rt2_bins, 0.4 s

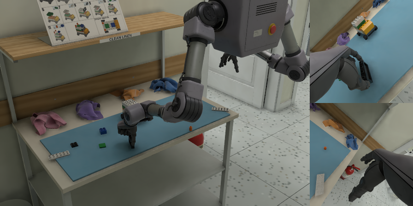R 330 -311 238, 0 0 -100, 100 0 0, 96, tips 15 -12 123, 26 105 124, 5 106 125, -16 106 122, -40 102 103. L 300 396 50, 1 0 -100, -97 24 -1, 38, tips 14 -10 124, 24 -82 126, 5 -44 73, -11 -40 65, -27 -38 58. Base. Camera -889 1138 935, 72 -54 -44, -61 -80 -1

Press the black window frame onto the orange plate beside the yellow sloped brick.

0 128 128 128 128 128 128 0 128 128 128 128 128 128 128 128 128 128 128 128 128 128 128 148 111 175 128 128 96 198 130 119 124 127 137 123 128 128 126 128 128 126 128 128 126 128 128 128
